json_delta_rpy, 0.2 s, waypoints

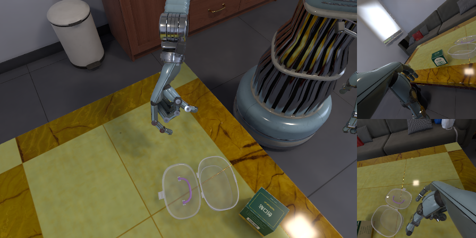R 544 -429 179, 27 78 -57, 53 -61 -59, 47, tips 16 40 128, 16 138 127, 7 69 82, -9 63 71, -21 60 63. L 432 11 213, 0 0 -100, -100 0 0, 108, tips 16 -23 126, 25 -155 127, 7 -155 127, -11 -156 122, -28 -156 103. Camera 908 -339 752, -53 -14 -84, -23 97 -2

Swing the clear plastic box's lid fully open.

{"done": true}
